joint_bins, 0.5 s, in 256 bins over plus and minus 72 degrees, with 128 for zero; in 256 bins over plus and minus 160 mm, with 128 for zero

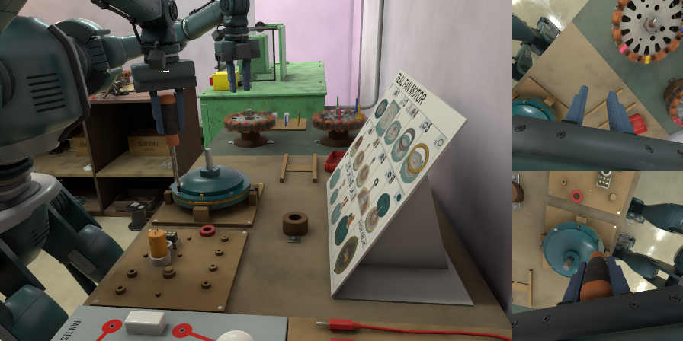R joints 124 15 -105 112 -61 75 150, 332 -2 185, 0 -1 -100, -88 -48 0, 29. L joints 98 70 -80 108 98 -106 -16, 407 349 196, 0 0 -100, 82 58 0, 30. Torso joints 333. Base. Camera 616 -747 386, -15 92 -36, 99 14 -5

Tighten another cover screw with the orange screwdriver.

129 127 127 128 129 127 138 0 128 128 128 128 128 128 128 69 128 128 128 128
